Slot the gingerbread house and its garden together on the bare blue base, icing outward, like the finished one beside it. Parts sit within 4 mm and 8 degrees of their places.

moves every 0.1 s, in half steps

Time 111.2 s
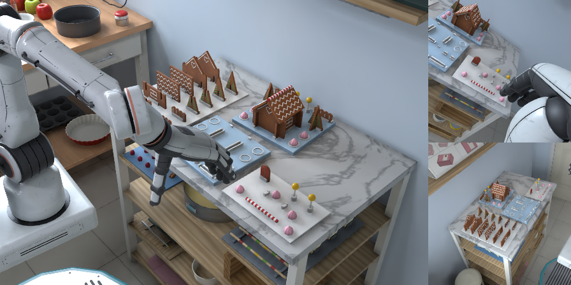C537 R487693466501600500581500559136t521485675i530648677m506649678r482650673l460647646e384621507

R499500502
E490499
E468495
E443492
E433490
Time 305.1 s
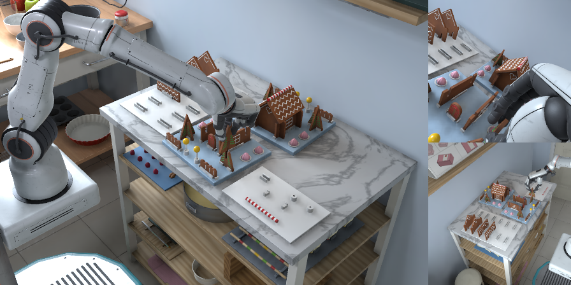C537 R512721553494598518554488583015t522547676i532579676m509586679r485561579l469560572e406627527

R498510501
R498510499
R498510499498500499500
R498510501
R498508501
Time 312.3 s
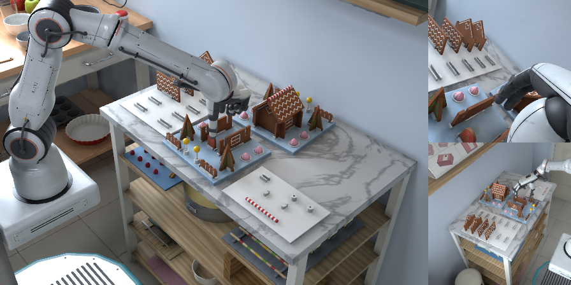C537 R507725575495599514532488594100t521506677i534628678m509627678r486557594l469556585e408627532

R480494582500474494500t501486501i500516500m500518500
R480494582502474494500t500484499i500514499m500516500
R482492582501476496500
R482494582501476496500i500505499
R479494584500474494500
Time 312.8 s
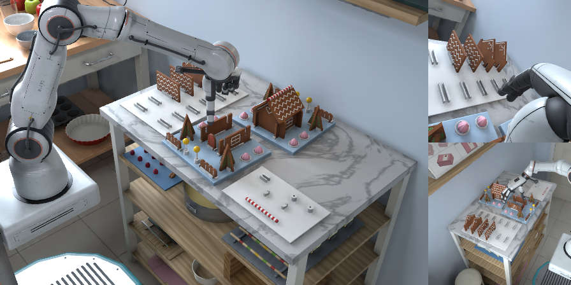C537 R502723598497599512507489599136t521485675i534648677m509648678r486557594l469556585e411628538

R480492582500474494500
R480492582502474494500
R482492582502474494500
R481494584499474496500
R480492582499476496500
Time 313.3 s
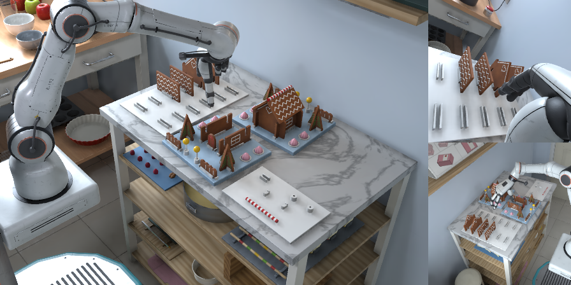C537 R496722621500600509481491598136t521485675i534649677m509649678r486557594l469556585e416632547

R480494580502476494500
R480492580502474494500
R480492582500474494500
R480492580500476494500
R480492580501476496500
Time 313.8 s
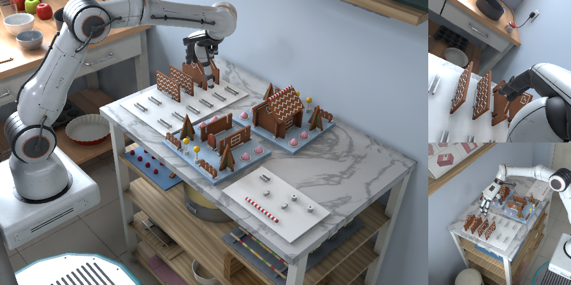C537 R491720644503600508458494590136t521485675i534649677m509649678r486557594l469556585e421638558

R480494580501474496500
R481496578502476494500
R481498578502476494500
R483502572500476494500
R484508566499478496500
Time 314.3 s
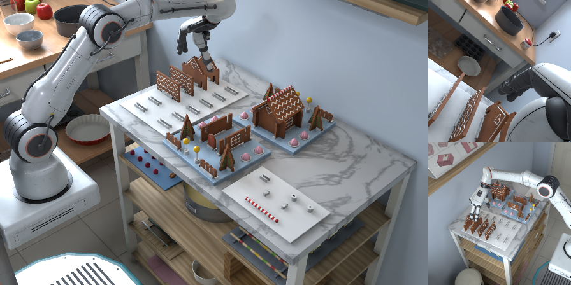C537 R486720666506600508437497578136t521485675i534649677m509649678r486557594l469556585e427650573

R484514560501482496500
R487522552501484496500
R491530539501488498500
R493536523501492498500
R497532510
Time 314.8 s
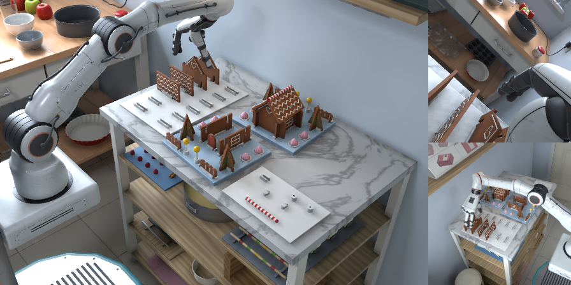C537 R482728679507599508427500568136t521485675i534649677m509649678r486557594l469556585e431662583

R498520499
R499510496
hold
hold
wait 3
R499498496
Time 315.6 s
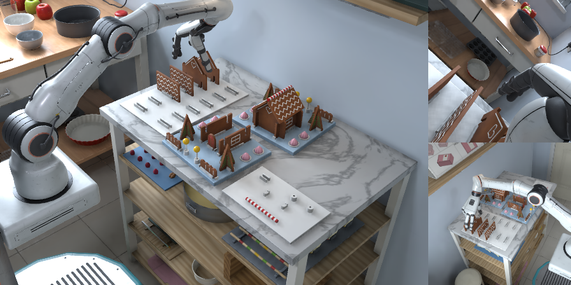C537 R482731679508599509427500568136t521485675i534649677m509649678r486557594l469556585e431662583

hold
hold
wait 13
R501510496
R502524492
R502532494
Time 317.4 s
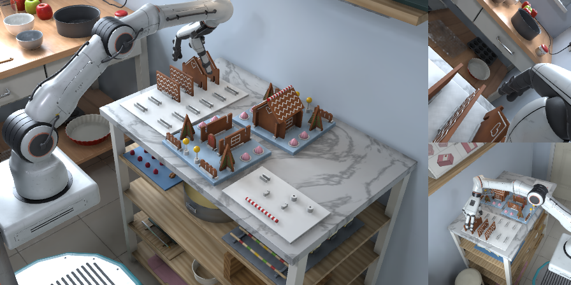C537 R483733678507599508426500568136t521485675i534649677m509649678r486557594l469556585e431662583

R499532498
R499530498
R499524498
R499512498
hold
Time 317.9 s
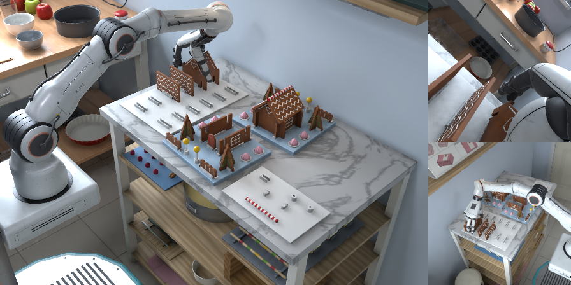C537 R483741678507599508427500568136t521484675i534649677m509649678r486557594l469556585e432663583

hold
hold
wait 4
Rt500509501i500493501m500495500
hold
Ri500494501m500495500
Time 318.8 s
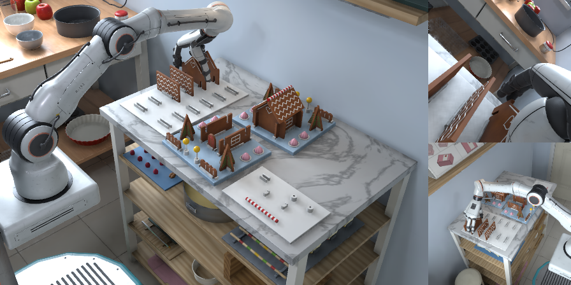C537 R483741678508599509427500568132t521491676i534642678m509646678r486557594l469556585e432663583

Rt500502501i500501500m500499500
Rt500506502i500499501m500497501r500501499l501500499
Rt500510503i500497501m500495501r500500496l501501496
R499492498t500511502i499495501m500494501
R499482498m500493500r500500496l501501496
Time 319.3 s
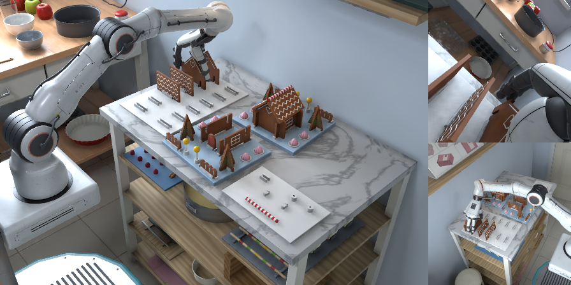C537 R483740678508599509427500568127t522495678i533638679m509647678r486557590l470557581e432663583

R501468496500504500500t500507501m500492500r500500496l501501497
R503456490499508502500m500491501r500501496l501501497
R505454483499516502500t499506501r500501496l500501497
R510462474499526502500r500501496l500501497
R512474466499532502500
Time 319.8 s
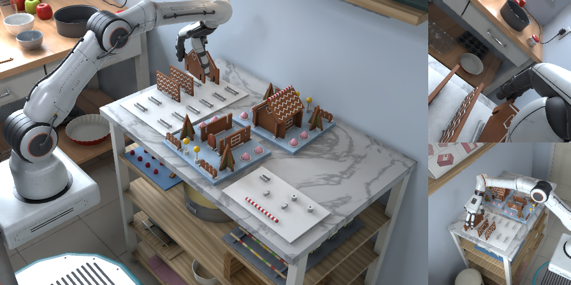C537 R485730674507600507438499579126t522495677i533638679m509646678r486558584l470558576e429656579

R515482463499536502500r500501496l500501497
R513486462499538502500
R513490464499536502500l500501497
R515492465499536502500r499502498
R515492465499536502500
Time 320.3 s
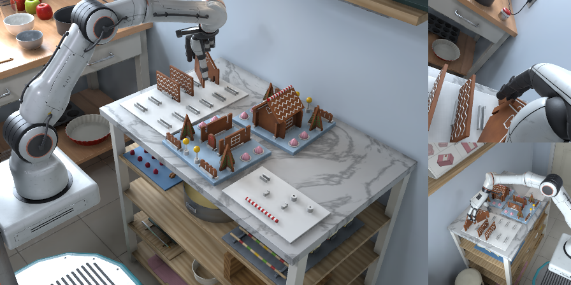C537 R489728665506600503470498595126t521495677i533638679m509646678r486559580l469560572e423644569

R513492464499536502500
R513492464498536501500
R513492464498536501500
R515492465498536501500
R515492465498536499500
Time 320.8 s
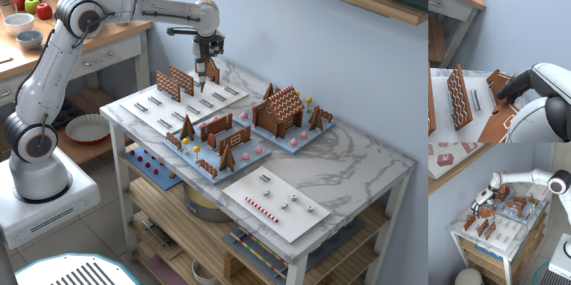C537 R493726655504600500505500600126t521495677i533638679m509646678r486560580l469560572e416636561

R513492464498534499500
R513492464498536499500
R515494465498536499500
R514494467498536501500
R515492465498536501500
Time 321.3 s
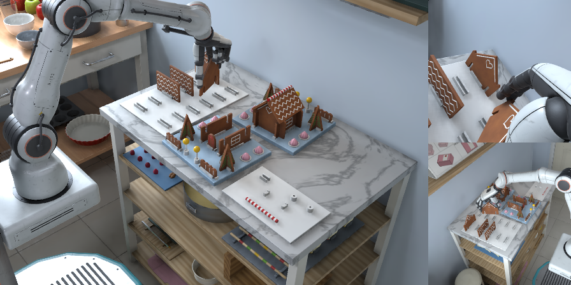C537 R498725646501600498539501592126t521495677i533638679m509646678r486560580l469560572e409631556

R515492465498536499500
R513492464498536499500
R512492466496536499500
R514492467496536499500
R514494467496536499500
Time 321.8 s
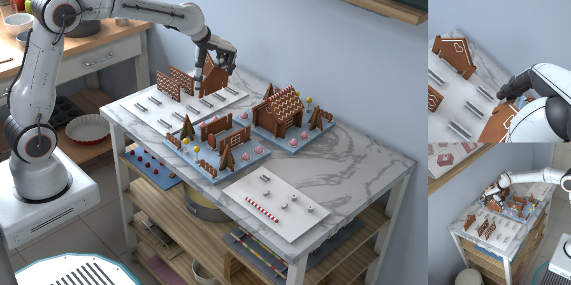C537 R502724637500600497569502572126t521495677i533638679m509646678r486560580l469560572e404628552

R515494465496536499500
R515494465496536499500
R515494465496536499500
R515492465496536499500
R515492465496536499500
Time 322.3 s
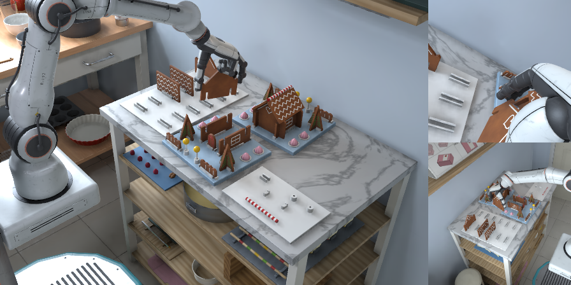C537 R506722627498600496590503544126t521495677i533638679m509646678r486560580l469560572e402627550

R515492465496536499500
R515494465494538500500
R515494465494538500500t498506501r500501499
R515494465494536498500
R515492465494536498500
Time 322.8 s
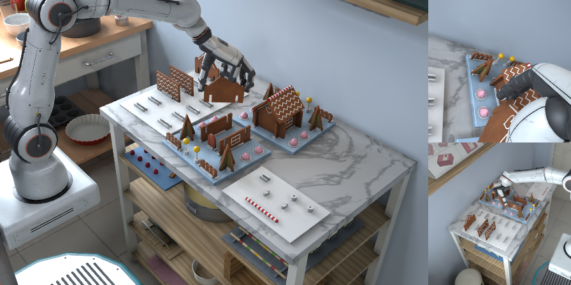C537 R511721618496600495599504510126t520494677i533638679m509646678r486561579l469560572e402627551

R515492465496538499500
R515494465496538499500
R515496465494536500500
R515494465494536500500
R515494465494536498500
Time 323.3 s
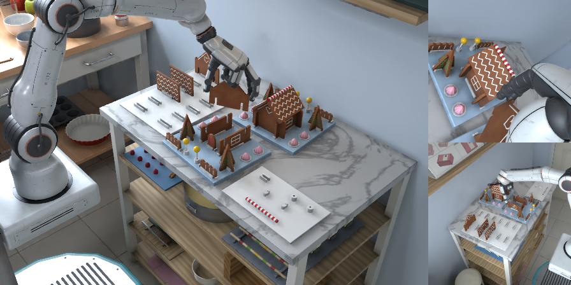C537 R515720609495600495597504474126t520494677i533638679m509646678r486561579l469560572e405629554

R515494465496536499500
R515494465496536501500
R515494463494538500500
R513496462494538498500t501506501
R512498466496536499500
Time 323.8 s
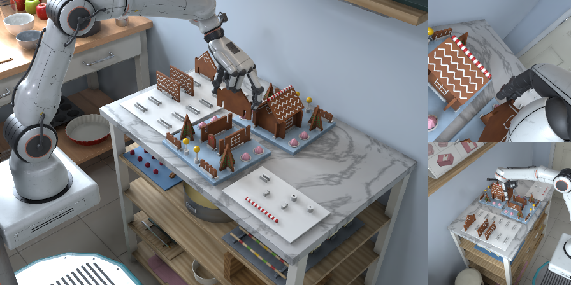C537 R520719599494600494582502443126t521494677i533638679m509646678r486561579l469560572e411632557

R512500468496532501500
R510504474496526501500
R507510483498518501500
R503510490498510501500
hold
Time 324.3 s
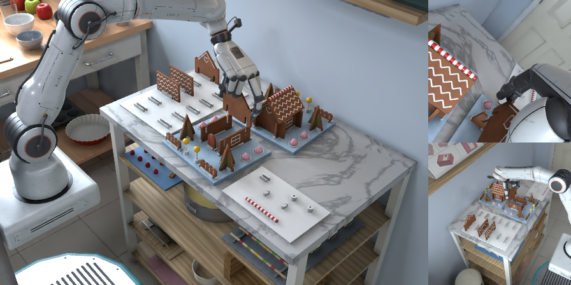C537 R522721595492599494570501428126t521494677i533638679m509646678r486561579l469560572e417636560

R499500498
hold
hold
R498500499
R496504499500498500500
R496508499
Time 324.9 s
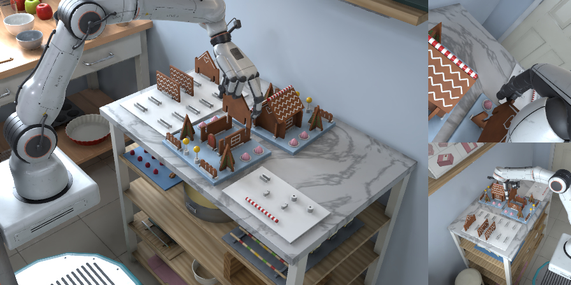C537 R522722594492599493571501429126t521494677i533638679m509646678r486561579l469560572e417636560

R498508499500498500500
R498508499
R499510498
R499510498
R499510498
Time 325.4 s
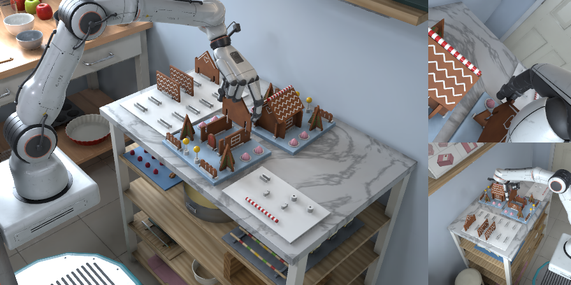C537 R522725594492599493571501430126t521494677i533638679m509646678r486561579l469560572e417636560

R498510499
R498508499
R498508499
R499508498
R499510498
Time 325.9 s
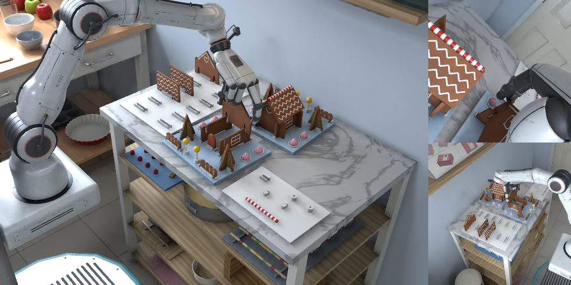C537 R522728594492599493571501430126t521494677i533638679m509646678r486561579l469560572e418637561

R498510499
R498508499t499506501
R498508499
R499508498
R499510498
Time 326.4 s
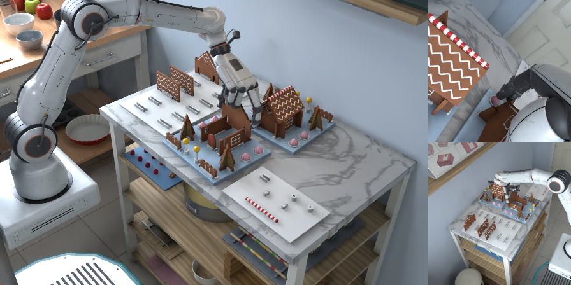C537 R522731594492599493571501430126t521494677i533638679m509646678r486561579l469560572e419637561

R499508498
R498508499
R498508499
R498510499
R499508498
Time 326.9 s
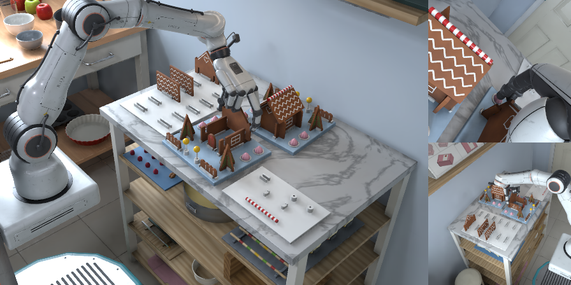C537 R521735595492599493571501430126t521494677i533638679m509646678r486561579l469560572e419638561

R499508498
R499510498
R498510499
R498510499
R498510499
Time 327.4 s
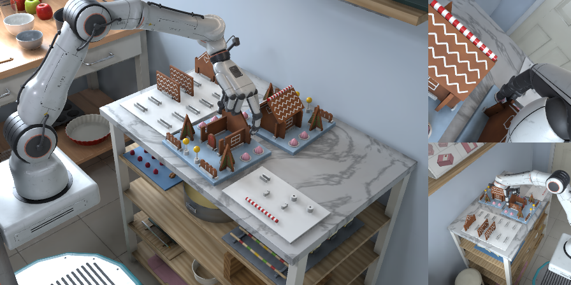C537 R522738595492599493571501430126t521494677i533638679m509646678r486561579l469560572e420638562

R499508498
R499508498
R499506498
hold
R498502499
hold
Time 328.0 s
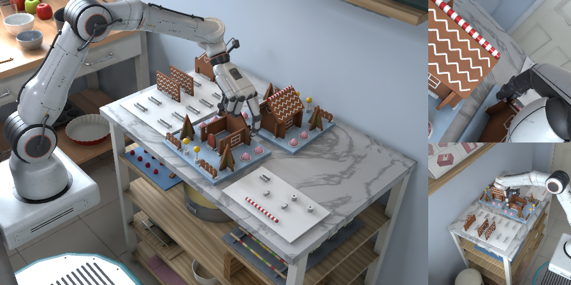C537 R522739594492599492571500430127t521494677i533638679m509645678r486561579l469560572e420639562

hold
R499498498500500500500
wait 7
Rt499505501m500494501
Rt500502500m500498500
Rt500499500m500501500
Rt500499500i500502500m500501500r501500500l499500500
Rt500498500i500503500m500502500
Rt500498500i500503500m500502500
Rt500494499i500504499r499499502l501500502
Rt500494499i500505499r499496504l501499504
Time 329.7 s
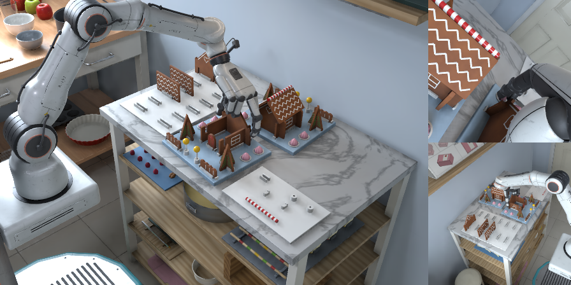C537 R522739594492599493571500430136t521487676i533643679m509649678r486560580l468560573e420639562

Ri500506498r499497509l502497507
Rr500499506l502495506
R498496499r500500504l501498506
R498486499i501504499r500500503l501499505
R498474501502500501500r500500503l500501504
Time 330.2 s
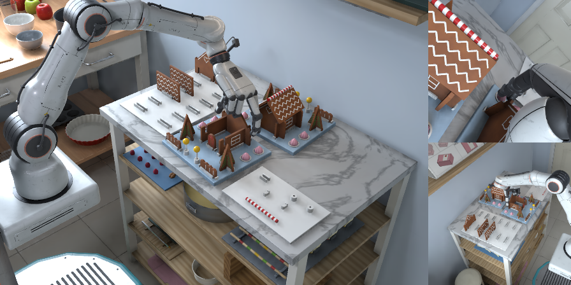C537 R522737595492599493571500430136t521484675i533647678m509649678r486557589l470556582e420639562

R498462501r500500503l500500503
R498456499r500500503
R498460499r500500503
R496470499l501500500
R496486499
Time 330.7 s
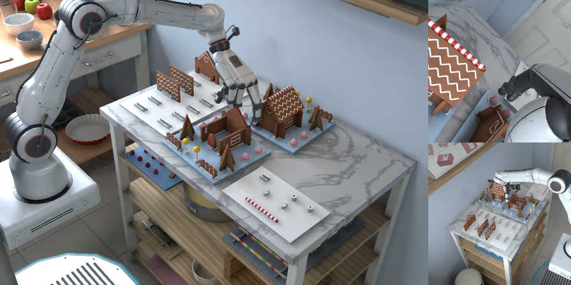C537 R521728595492599493571501430136t521484675i534649677m509649678r486557593l470556585e418637561

hold
hold
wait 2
R499492504500498500500t500509502i500492501m500495500
R497486512500494500500t500515502i500486501m500489500
R494482521501490498500t500514501i500487500m500488500
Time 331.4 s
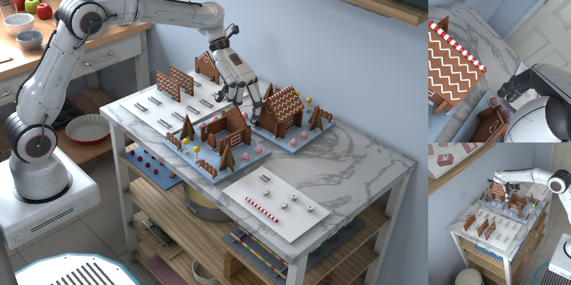C537 R521727596492599493572501431129t521491676i534640678m509644678r486557593l470556585e417636561

R489484530502486499500i500489500m500488500
R486486540502482501500i500489500m500488500
R486488546502478501500t500498499i500487500m500488500
R487492550502476499500t500486498i500489500m500488500
R485492550502476499500i500488500m500488500
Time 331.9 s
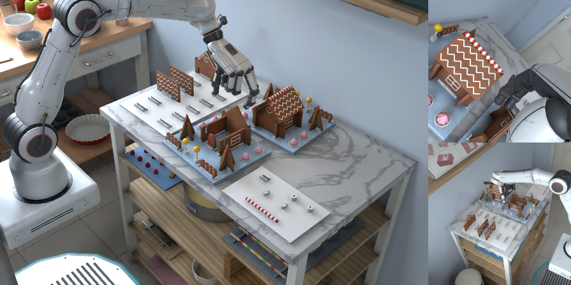C537 R518724608494600493584501445105t521496677i534621678m509624678r486557593l470556585e414635562

R485492550502476499500i500488500m500488500
R485492552504476499500i500488500m500488500
R485492552504476499500i500488500m500488500
R485492552504476499500i500488500m500488500
R485492552504476501500i500488500m500488500
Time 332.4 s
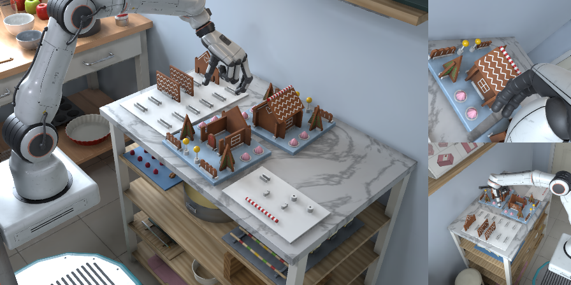C537 R514722622496600494594502466094t521488676i534602678m509605678r486557593l470556585e410634563

R485492552504476501500i500487500m500488500
R487492550502476499500i500489500m500488500
R487492550502476499500i500494500m500489500
R485492550504476499500i500496500m500494500
R485492550504476499500t500503501m500500499
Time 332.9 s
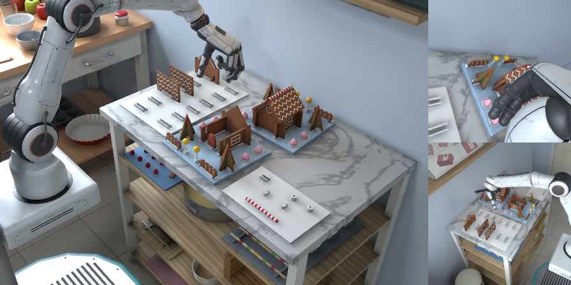C537 R510721637497600494599502489078t521488676i534588678m509588678r486557593l470556585e409634565

R485490550504476499500t500508502i499496499m500500499r500500498l500500498
R485492552504478499500t500505500i500500499m500499500r500500501l500499500
R487492550504478499500t500508500i500501500r500500501
R485492550504476501500t500507499l500500501
R485492550504474501500t500509499
